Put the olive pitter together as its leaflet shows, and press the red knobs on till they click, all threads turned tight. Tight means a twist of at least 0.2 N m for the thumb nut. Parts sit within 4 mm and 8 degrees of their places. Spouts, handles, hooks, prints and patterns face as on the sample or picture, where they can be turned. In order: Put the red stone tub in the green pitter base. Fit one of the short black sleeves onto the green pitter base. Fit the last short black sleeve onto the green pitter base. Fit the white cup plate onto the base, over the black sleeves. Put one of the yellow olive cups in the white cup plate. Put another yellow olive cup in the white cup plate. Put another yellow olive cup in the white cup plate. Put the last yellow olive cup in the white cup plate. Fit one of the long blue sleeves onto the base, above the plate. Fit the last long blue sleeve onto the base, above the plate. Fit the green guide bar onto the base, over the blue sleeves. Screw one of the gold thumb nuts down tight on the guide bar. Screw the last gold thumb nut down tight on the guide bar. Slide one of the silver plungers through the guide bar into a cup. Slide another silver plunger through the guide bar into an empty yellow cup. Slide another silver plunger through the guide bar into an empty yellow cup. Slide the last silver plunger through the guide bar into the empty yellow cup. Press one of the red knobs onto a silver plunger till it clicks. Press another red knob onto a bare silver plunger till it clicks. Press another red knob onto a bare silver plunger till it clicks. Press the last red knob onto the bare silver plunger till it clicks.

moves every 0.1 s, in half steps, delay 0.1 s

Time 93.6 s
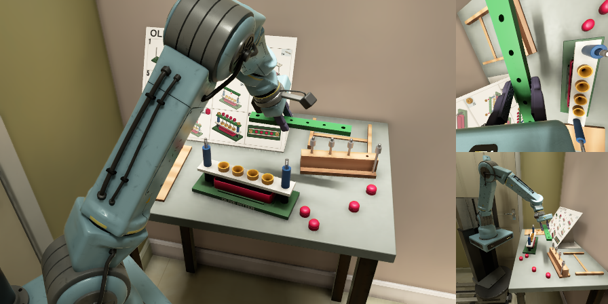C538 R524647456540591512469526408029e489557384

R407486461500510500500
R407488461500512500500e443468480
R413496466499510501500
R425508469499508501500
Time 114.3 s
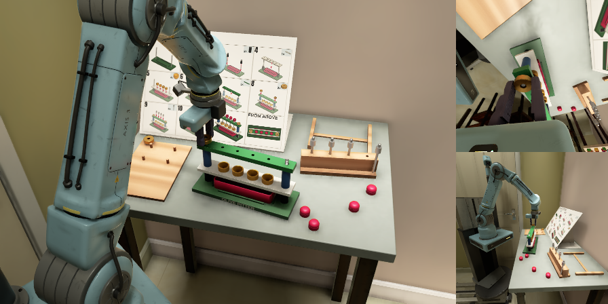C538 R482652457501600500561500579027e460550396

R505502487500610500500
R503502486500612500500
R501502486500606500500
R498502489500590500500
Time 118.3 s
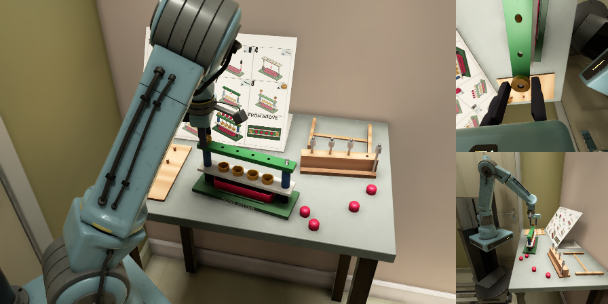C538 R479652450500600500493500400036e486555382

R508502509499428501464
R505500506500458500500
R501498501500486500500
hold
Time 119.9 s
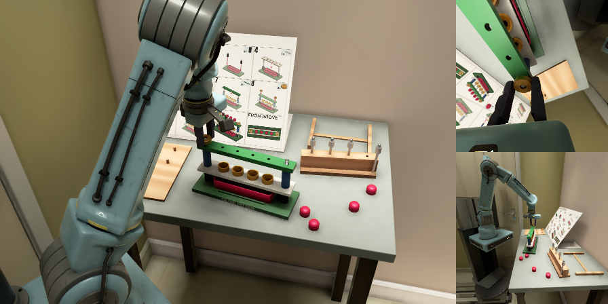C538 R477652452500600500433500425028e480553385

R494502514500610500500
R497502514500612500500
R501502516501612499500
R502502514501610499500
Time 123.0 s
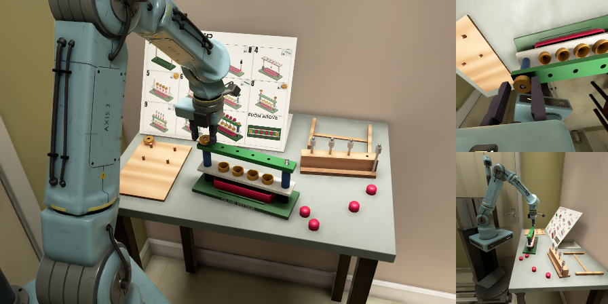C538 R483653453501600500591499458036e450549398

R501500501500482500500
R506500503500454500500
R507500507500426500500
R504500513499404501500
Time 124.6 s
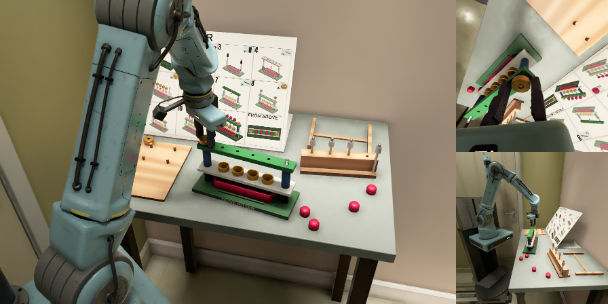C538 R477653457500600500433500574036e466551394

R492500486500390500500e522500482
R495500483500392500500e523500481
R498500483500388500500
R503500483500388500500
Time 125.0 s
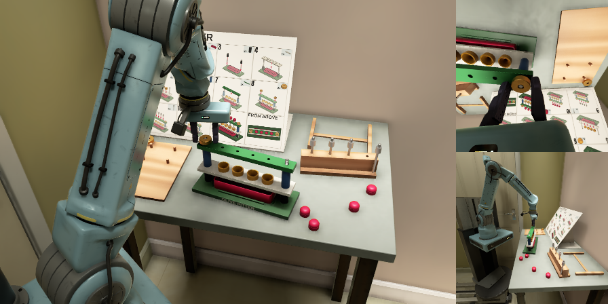C538 R475653454500600500400500499036e471551390

R506500483500390500500
R509500486500394500500
R512500489500396500500
R514500492500394500500
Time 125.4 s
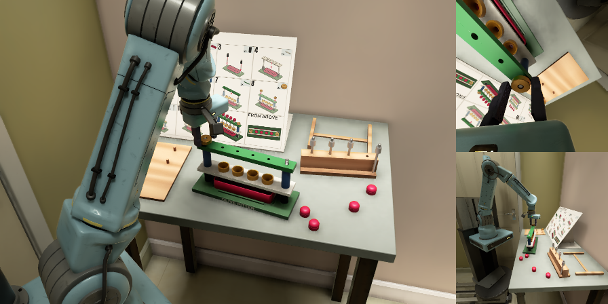C538 R477653451500600500433500426036e477552386

R514500495500394500500e543516485
R514502498500394500500
R516502499500402500500
R513500505500414500500
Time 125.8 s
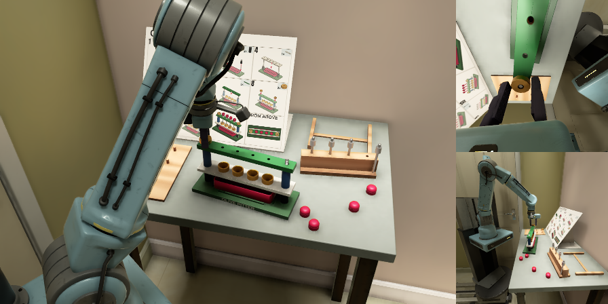C538 R480653450500600500507500400036e485555382

R507500507499432501464
R503500506500464500500
R501500501500490500500
hold
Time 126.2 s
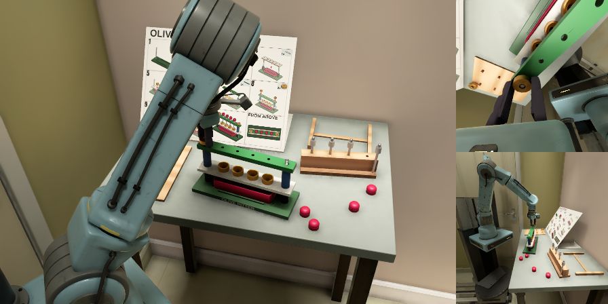C538 R481653451500600500546500411029e490558382

hold
hold
R500500500500510500500
R496500498500538500500
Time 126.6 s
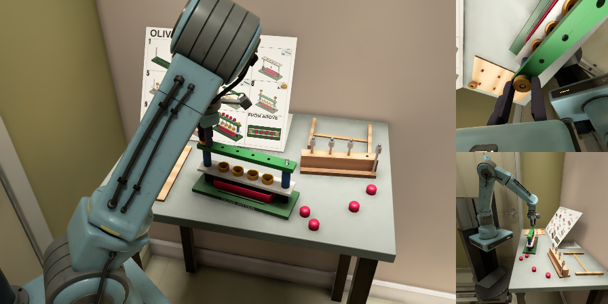C538 R481653451500600500545500411028e491558382

R493502498500566500500
R490502498500588500500
R490502501500594500500
R503500500500482500500
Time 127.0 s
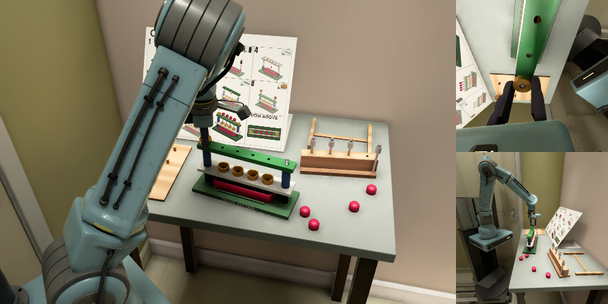C538 R479653451500600500494500400028e486555383

hold
hold
hold
hold
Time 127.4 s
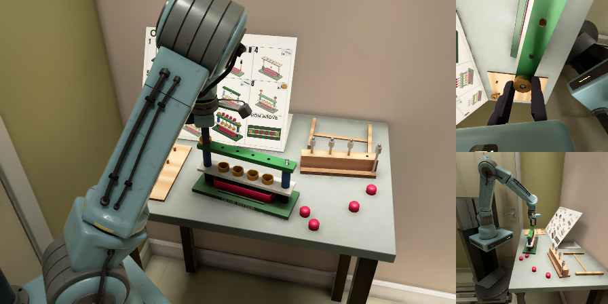C538 R480653451500600500510500401028e486556383

R497502500500516500500
R494502500500532500500
R494502500500538500500
R494502500500540500500
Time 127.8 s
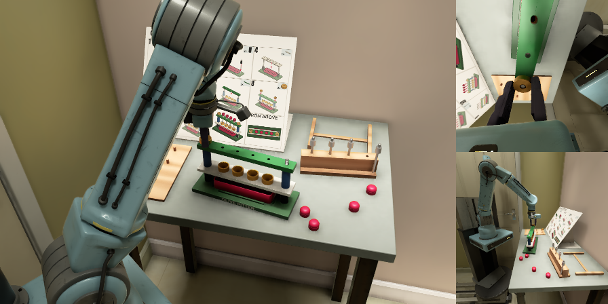C538 R480653451500600500495500400028e485555383

R496502501500540500500
R496502501500538500500
R496502501500540500500
R496502501500538500500
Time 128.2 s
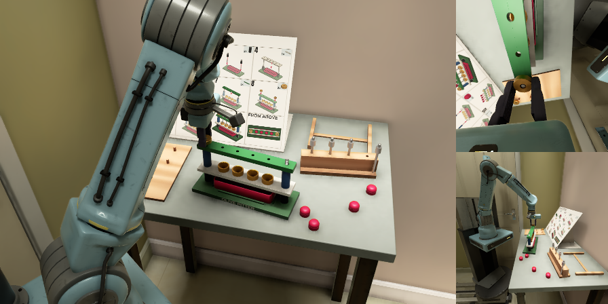C538 R478653451500600501467500406027e482554384

R497502500500530500500
R497502500500520500500
R499502501500516500500
R500500500500496500500
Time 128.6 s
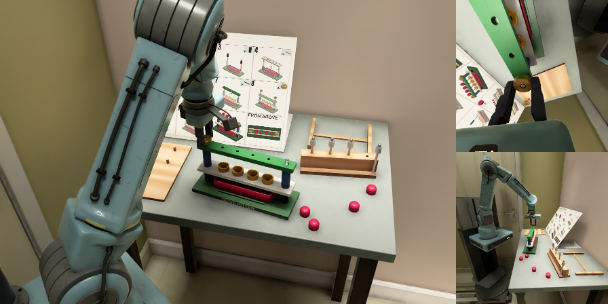C538 R478653452500600501451501413027e479553385

hold
hold
hold
hold
R500500500500498500510
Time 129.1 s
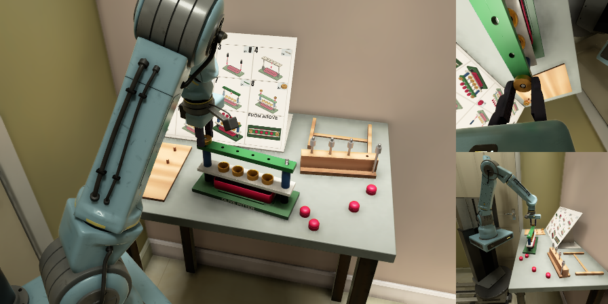C538 R478653452500600501452501412026e479553385

hold
hold
hold
hold
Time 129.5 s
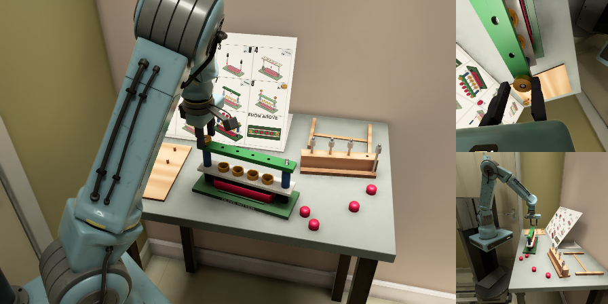C538 R478653451500600501452501412037e479553385

R500498497
R500494497
R499480499
R494470503
R484464515
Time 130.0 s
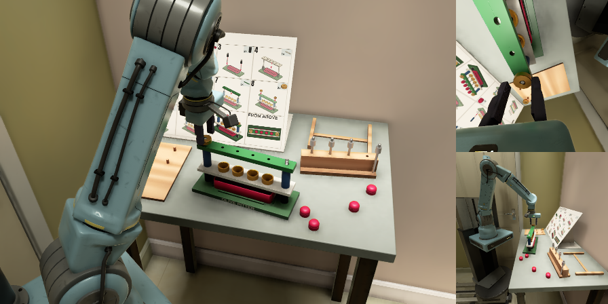C538 R477649451500600501453501412037e478551383

R471470530500498500500
R449490551
R435510563500498500500
R432528568
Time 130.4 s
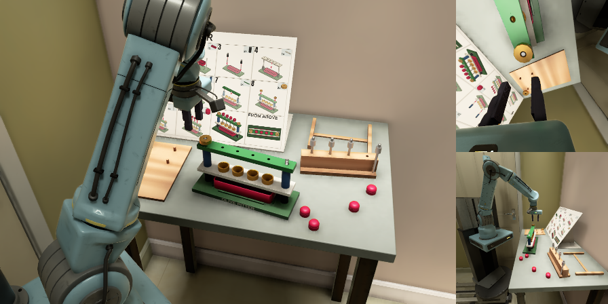C538 R469646459500600501453501411037e476552387

R434540564500498500500
R438550560
R441556557500498500500
R443560556
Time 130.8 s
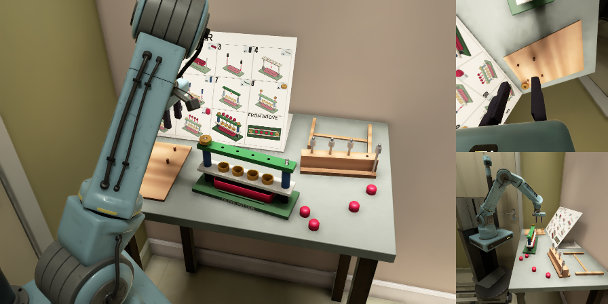C538 R453657475500600500455500411037e473562408

R441562557500498500500
R444562555
R447560552
R452552548500498500500e480554557
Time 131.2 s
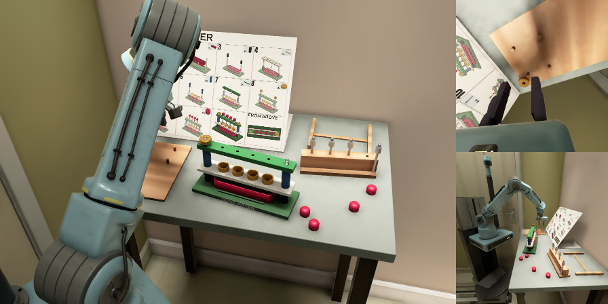C538 R442669486500600500456500410037e469571421

R460542537
R474528525
R485516514
R494506505
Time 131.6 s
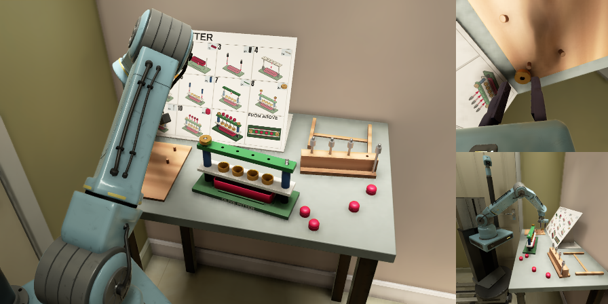C538 R435677493500600499457500410037e465581431

hold
hold
R500512500
R501524501
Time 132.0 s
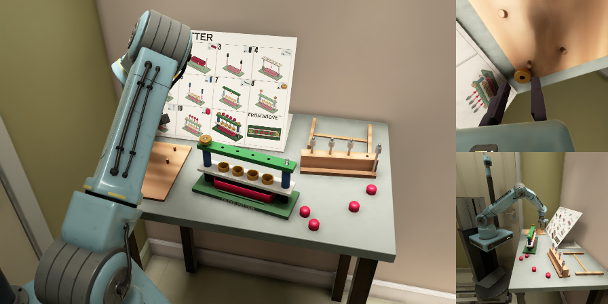C538 R434679493500600500457500410037e464582432

R501526504
R501520504
hold
hold
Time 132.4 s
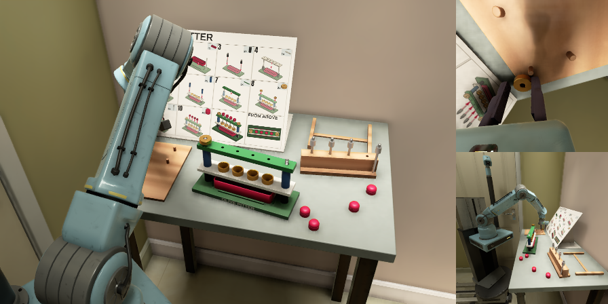C538 R434683494500600500457500410037e464584434

R500500500501498501488
hold
R500500500500500500500
hold
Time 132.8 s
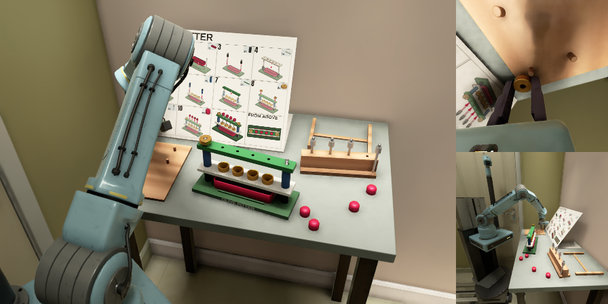C538 R434683494500600500457500410028e465585434

hold
R500500500500500500496
hold
hold
R501484501
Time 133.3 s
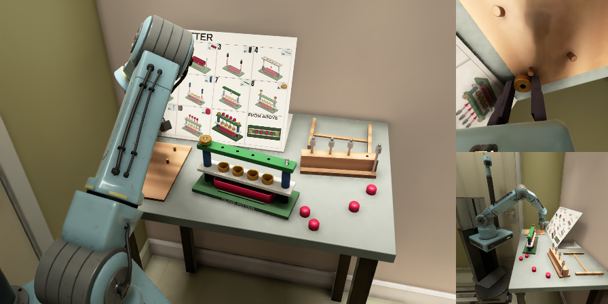C538 R434683494500600500457500410028e464585434

R507468507
R523466519
R541470527500496500500
R565466508500490500500
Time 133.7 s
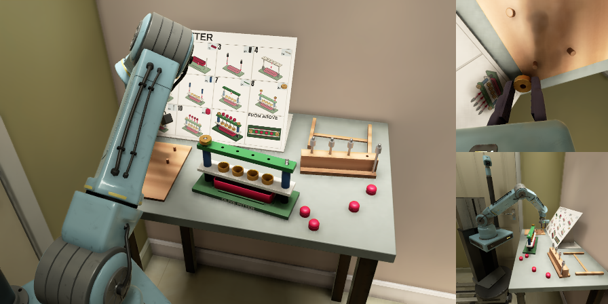C538 R438677497500600500458500409028e466583432

R580458480501486499500
R586454458501484499500
R581456449500482500500
R583456445499480501500
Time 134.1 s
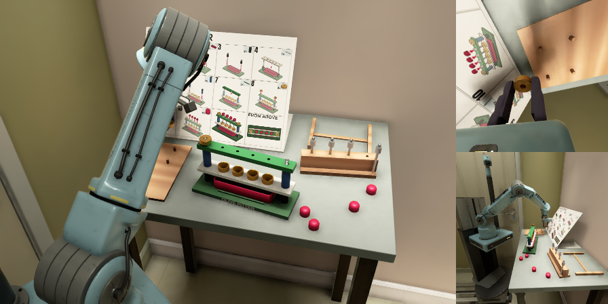C538 R455668492501600501468501405028e476575421

R583454442499480501500
R578456443500482500500e542466431
R578456443500482500500e538470432
R580456445499482499500e531472433
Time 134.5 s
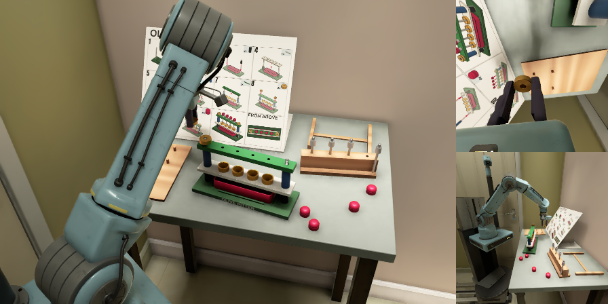C538 R471659481500600501481501402028e483569409

R581454443499480499500e527472432
R580456445500480500500
R581456443500482500500
R579464441499482501500
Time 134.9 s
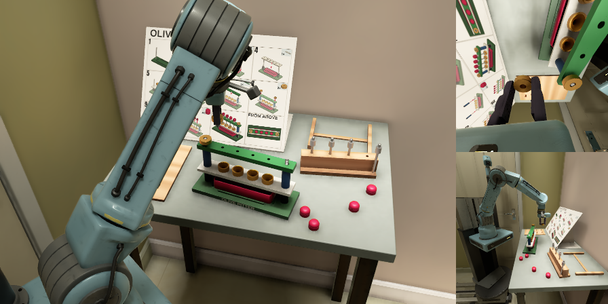C538 R489649468500600501495501400028e489562394

R579472435499480501500
R579484429500480500500
R572496425500480500500
R572506419500480500500
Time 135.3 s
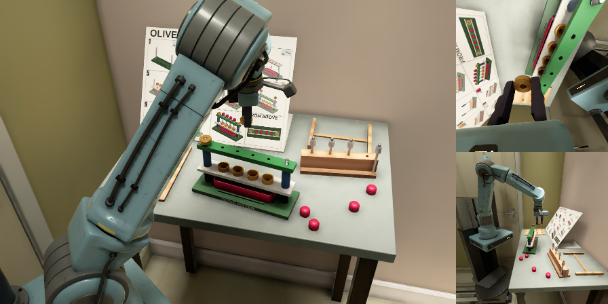C538 R506643454500600500510500401028e493559379

R569512419500480500500
R556516428500482500500
R547514439499486499500e519506455
R536510456499490499500e514506468
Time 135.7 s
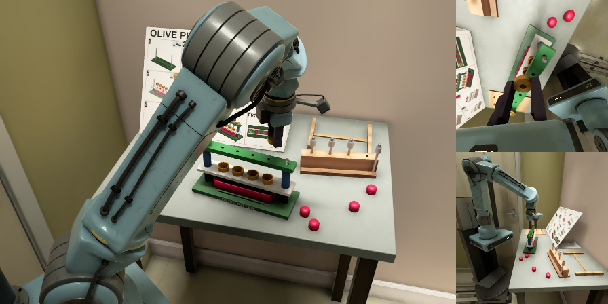C538 R521645436500600501525501403028e496558367

R522506474500494500500
R507502490
hold
hold
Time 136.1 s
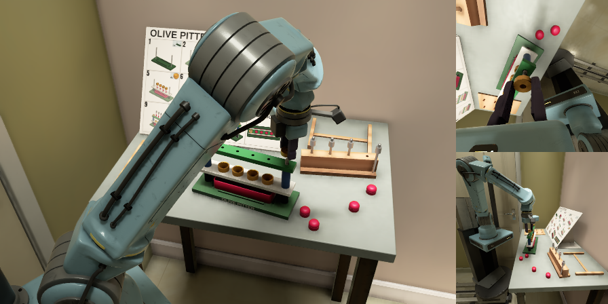C538 R526647430500600500530500405028e498559362

hold
R500502500
R500506500
R500510500
R500512500
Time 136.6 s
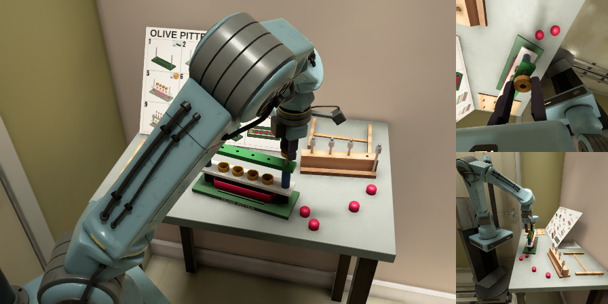C538 R526648430500600500530500404028e499559362

R500512500
R500510500
R501510499
R501510499
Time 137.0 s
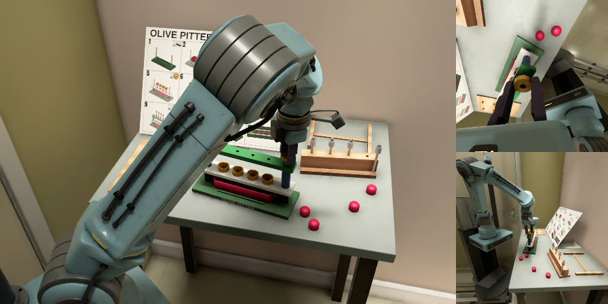C538 R526650430500600500530500404028e500560362

R500512500
R500510500
R500500500
hold
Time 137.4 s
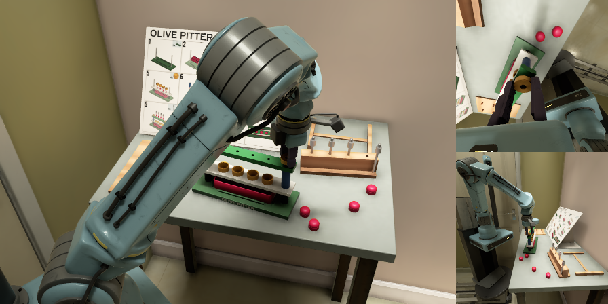C538 R526652430500600501530500405027e500560363

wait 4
R500500500500502500490
R500502500500506500500
R496502498499530501500
R493502498499558501500
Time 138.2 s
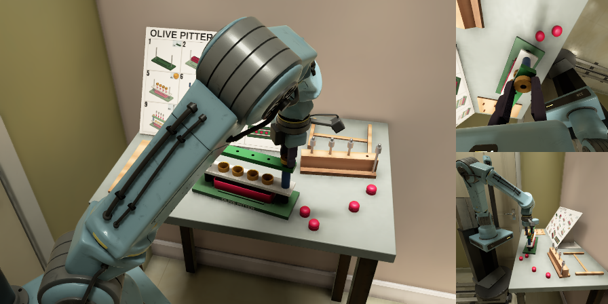C538 R526652430500600501525501403027e500560363

R490502498500582500500
R489502500500596500500
R487502504499602501500
R488502505499606501500
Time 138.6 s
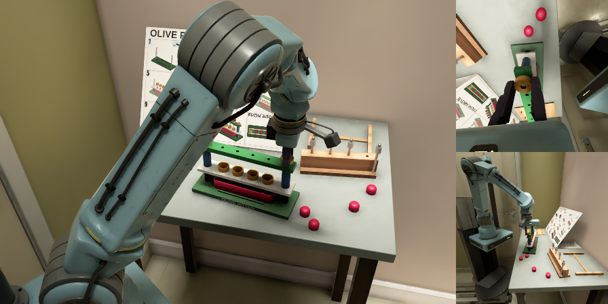C538 R524652430500600500462501408027e495557366

R488502508500608500500
R491502511500608500500
R494502511499606501500
R497502514500608500500e485498525
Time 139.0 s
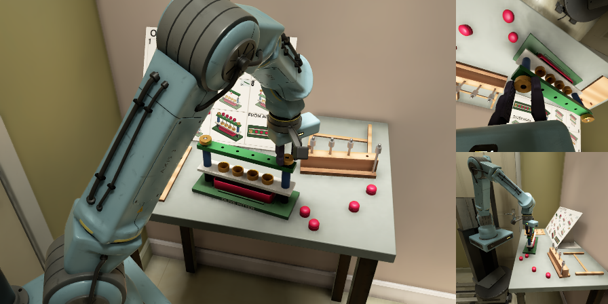C538 R522652431501600500406501466027e489554372

R499502514500606500500
R501502516500606500500
R504502513500606500500
R507502513500608500500
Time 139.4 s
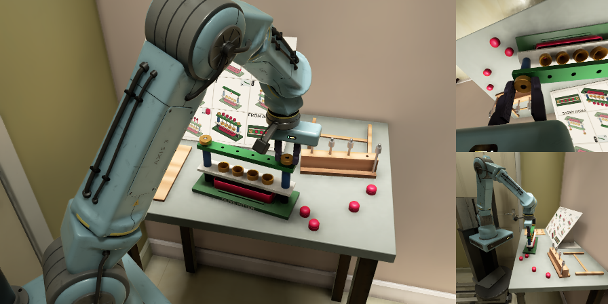C538 R522652434501600500410501544027e485553378

R508502512500608500500
R511502509500608500500
R512502508500608500500
R513502505500606500500
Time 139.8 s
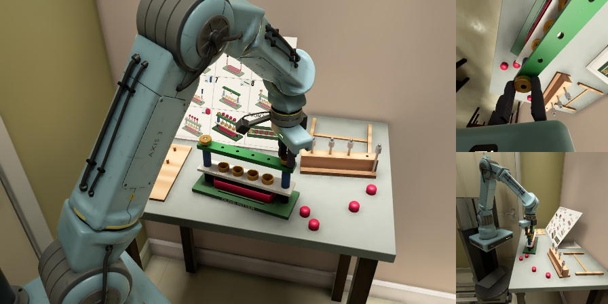C538 R524652436500600499472501596027e481553384

R514502503500608500500
R514502501501606499500
R513502496501606499500
R512502495500606500500e491502514
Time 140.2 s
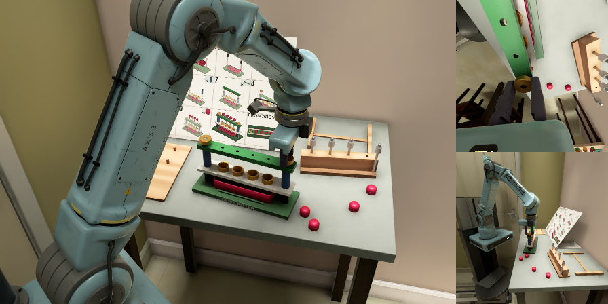C538 R526652436500600499551500586027e478554389

R512502492500608500500
R507502490500608500500
R506502489500608500500
R503502489500608500500
